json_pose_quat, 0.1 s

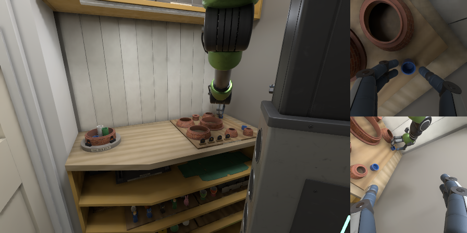R 532 12 1048, 86 38 -35, 42 -12 90, 126, tips 0 -75 146, 12 74 147, -12 74 147. L 788 279 866, 0 0 -100, 98 -18 0, 42, tips 0 30 146, 12 -29 146, -12 -29 147. Base. Camera -436 171 1239, 88 35 -32, 37 -93 0
{"right": {"position": [0.532, 0.012, 1.048], "rotation": [0.240, 0.544, 0.617, 0.517], "gripper": 0.126, "thumb": [0.000, -0.075, 0.146], "index": [0.012, 0.074, 0.147], "middle": [-0.012, 0.074, 0.147]}, "left": {"position": [0.788, 0.279, 0.866], "rotation": [0.000, -0.767, -0.641, -0.001], "gripper": 0.042, "thumb": [0.000, 0.030, 0.146], "index": [0.012, -0.029, 0.146], "middle": [-0.012, -0.029, 0.147]}, "base": [0.000, 0.000, 0.000]}

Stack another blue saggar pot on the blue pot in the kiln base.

{"left": {"position": [0.789, 0.279, 0.856]}}
